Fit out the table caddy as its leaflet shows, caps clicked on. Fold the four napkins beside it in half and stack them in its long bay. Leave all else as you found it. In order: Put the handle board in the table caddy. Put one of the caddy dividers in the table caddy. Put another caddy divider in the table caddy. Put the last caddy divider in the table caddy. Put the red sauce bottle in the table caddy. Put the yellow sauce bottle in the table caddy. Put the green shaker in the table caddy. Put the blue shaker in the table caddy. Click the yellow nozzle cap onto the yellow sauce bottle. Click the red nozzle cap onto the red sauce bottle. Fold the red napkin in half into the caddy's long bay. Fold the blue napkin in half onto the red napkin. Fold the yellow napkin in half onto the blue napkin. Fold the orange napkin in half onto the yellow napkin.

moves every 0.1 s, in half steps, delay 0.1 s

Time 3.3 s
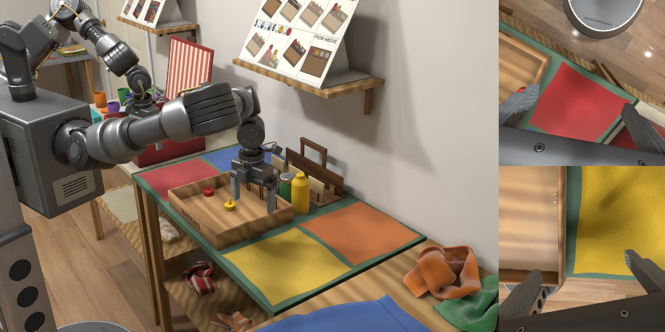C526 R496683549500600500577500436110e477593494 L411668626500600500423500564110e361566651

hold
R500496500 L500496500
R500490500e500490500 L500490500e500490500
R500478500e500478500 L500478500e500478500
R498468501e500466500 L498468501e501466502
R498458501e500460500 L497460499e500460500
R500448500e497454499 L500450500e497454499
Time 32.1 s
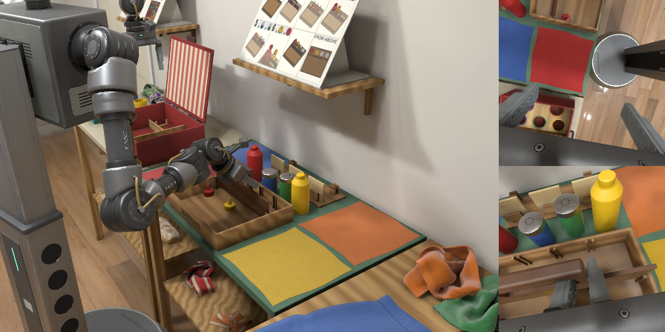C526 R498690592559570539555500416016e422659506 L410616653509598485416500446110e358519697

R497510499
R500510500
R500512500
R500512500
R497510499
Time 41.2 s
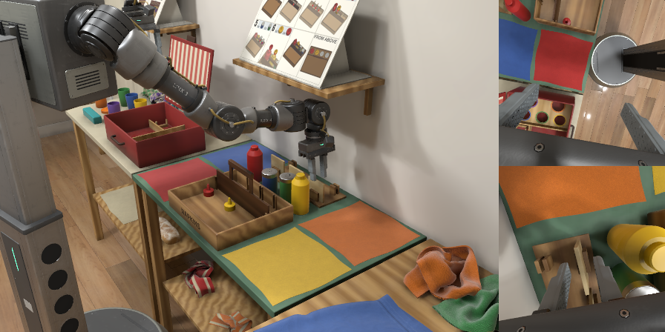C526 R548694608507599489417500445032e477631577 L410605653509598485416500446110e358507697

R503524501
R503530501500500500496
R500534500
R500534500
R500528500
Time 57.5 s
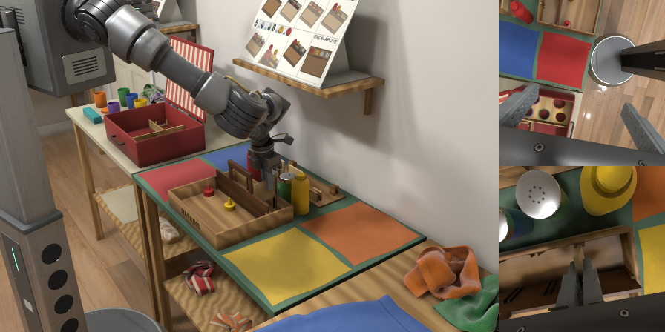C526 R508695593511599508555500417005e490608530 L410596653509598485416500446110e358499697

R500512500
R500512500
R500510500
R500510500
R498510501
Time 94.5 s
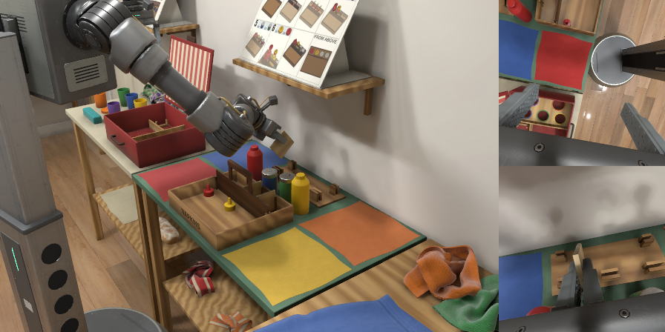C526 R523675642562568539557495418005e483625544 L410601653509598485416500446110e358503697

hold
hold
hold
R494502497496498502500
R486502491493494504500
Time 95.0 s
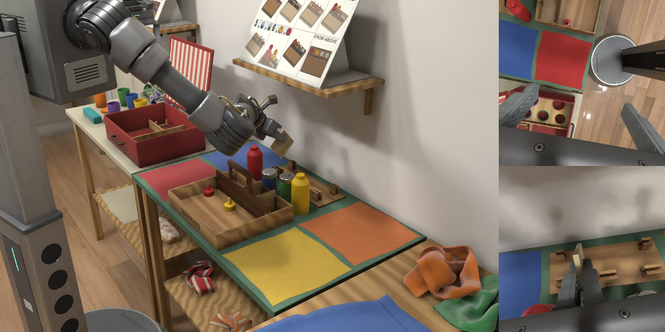C526 R522675642562568539559493419005e483625544 L410601653509598485416500446110e358503697

R477502487488488507500
R469504480482484509500
R462506475477482512500
R455506472471480513500e470532520
R455506470471478513500e465534541
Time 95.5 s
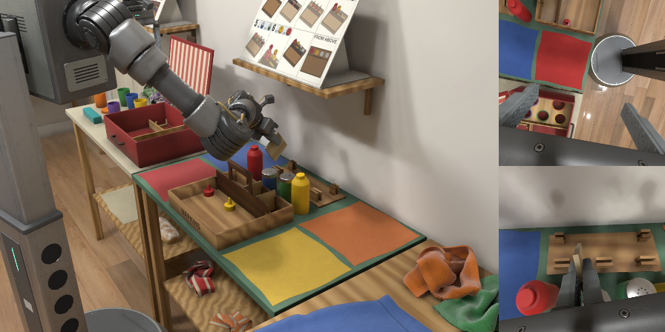C526 R515676637552578536569487429005e478630544 L410601653509598485416500446110e358503697

R455508472472480515500e465534557
R464510479481490515500e480518556
R476508488488500511500e501500545
R479500507496504509500e536468533
R478498514498504510500e577426520
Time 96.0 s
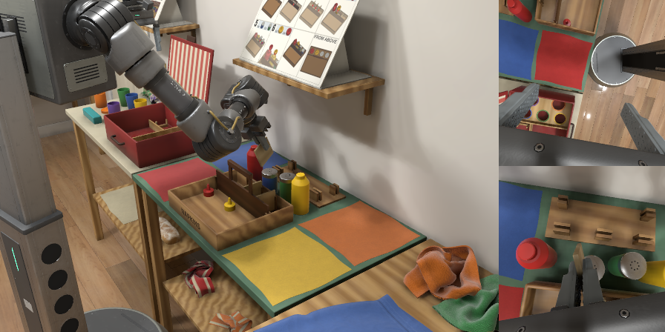C526 R506678632539588527578484439005e476632554 L410601653509598485416500446110e358503697

R481508490495508512500e597398507
R475520470490518519500e577412513
R463520472491526525500e551432527
R454518481493528529500e536444538
R453518484493528529500e527454533
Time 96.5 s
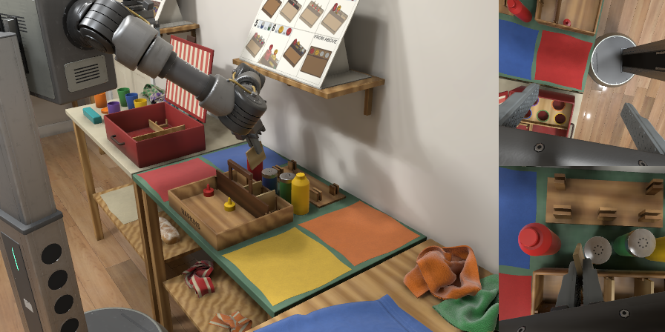C526 R498681629529594517570491429005e493612559 L410601653509599485416500446110e358503697

R457516487493526524500e517468527
R463512490493522522500e509480520
R471510493495516516500e505488513
R481506494497512511500e504492507
R489502497e504494503
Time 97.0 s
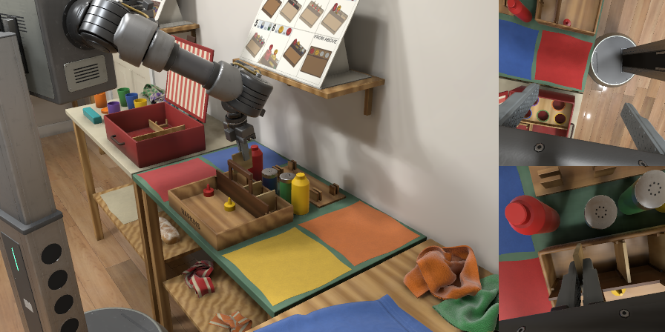C526 R489684626514599508556499417005e496607564 L410601653509598485416500446110e358503697

hold
R500500500501500502500
hold
hold
hold
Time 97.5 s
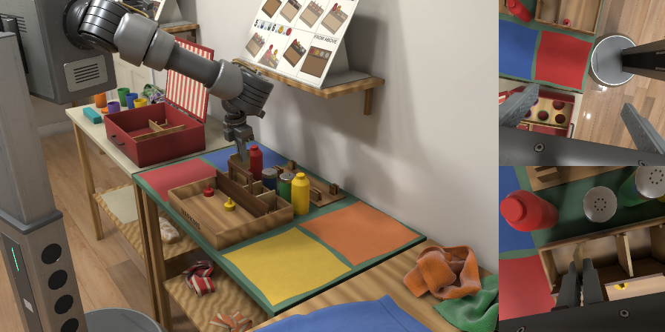C526 R488684626512599508555500416005e496607564 L410601653509598485416500446110e358503697

R498502501
R498504501e503496501
R498508501e503496501
R499510498
R499512498500498500500
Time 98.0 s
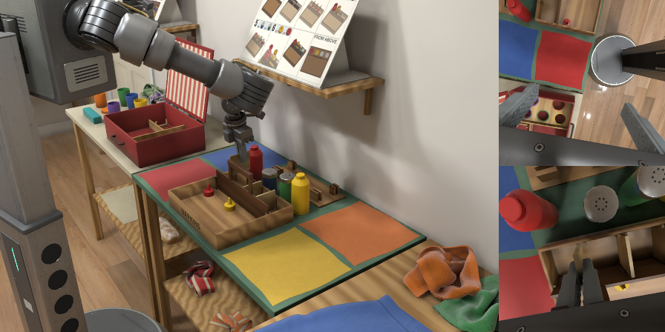C526 R488686626512599508555500416005e496606564 L410601653509598485416500446110e358503697

R497512499
R497510499
R496510497
R496512497
R496512497
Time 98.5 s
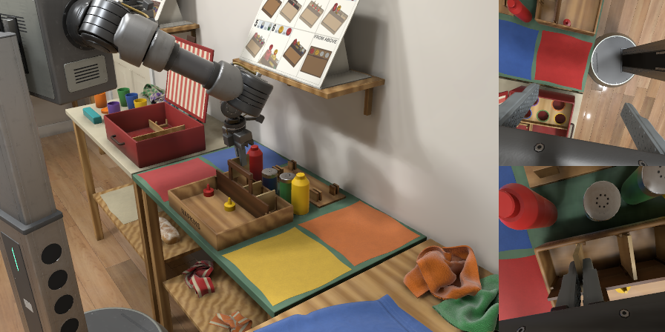C526 R488689625512599508555500417005e496608563 L410601653509598485416500446110e358503697

R497512499
R499510498
R500512500
R500512500
R498512501
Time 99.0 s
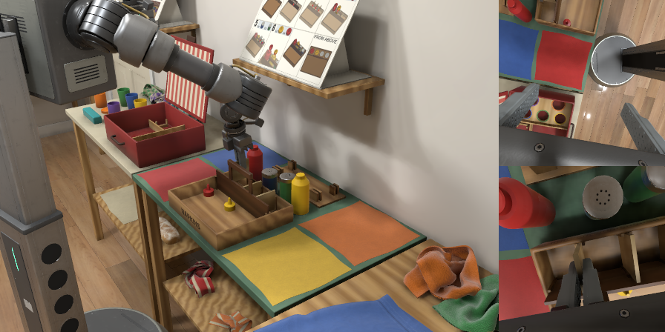C526 R487692625512599508555500417005e495609563 L410601653509598485416500446110e358503697

R499510498
R500512500
R500512500
R500512500
R500512500
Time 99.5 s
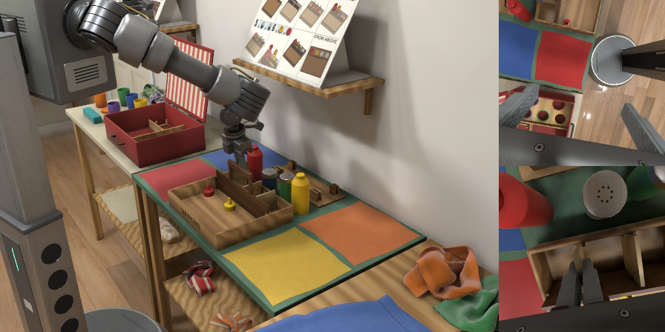C526 R487695625512599508555500417005e494611563 L410601653509598485416500446110e358503697

R500512500
R500510500
R500510500
R500512500
R500512500
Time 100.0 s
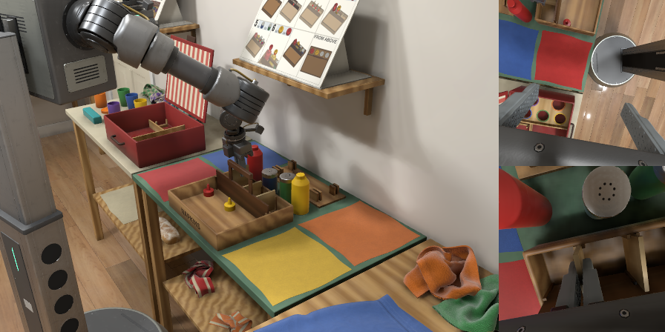C526 R487698625512599508555500417005e493612563 L410601653509598485416500446110e358503697

R500512500
R500512500
R500512500
R500512500
R500512500
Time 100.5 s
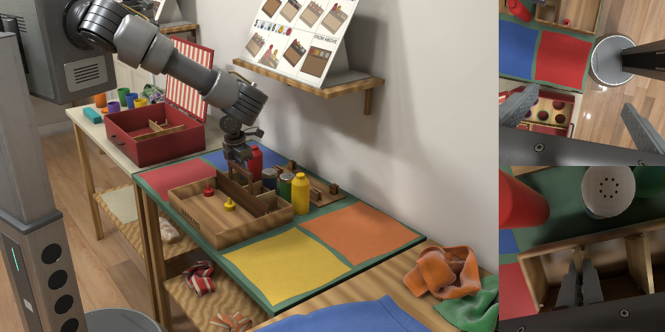C526 R487702625512599508555500417005e492614563 L410601653509598485416500446110e358503697

R500512500
R500510500
R500510500
R500512500
R500512500
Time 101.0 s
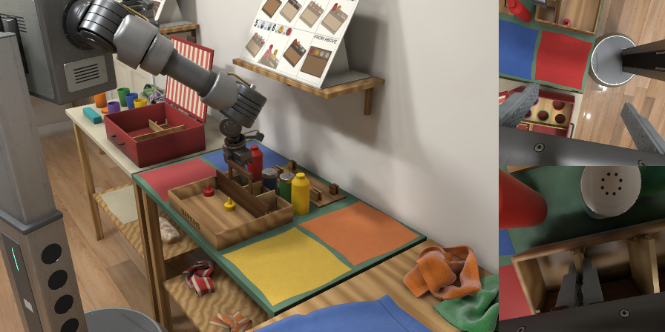C526 R487705625512599508555500417005e491615563 L410601653509598485416500446110e358503697

R500508500
R500500500
hold
hold
hold
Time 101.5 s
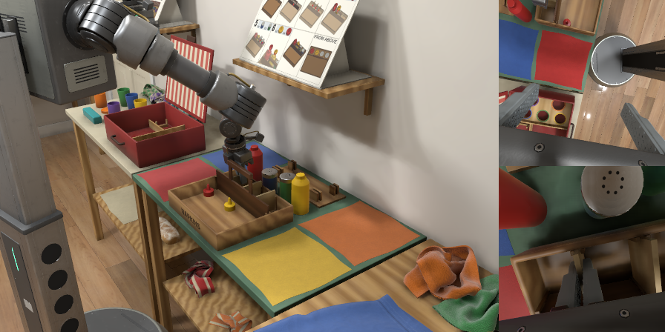C526 R487705625512599508555500417005e491615563 L410601653509598485416500446110e358503697

hold
hold
R500500500500500500519
hold
hold
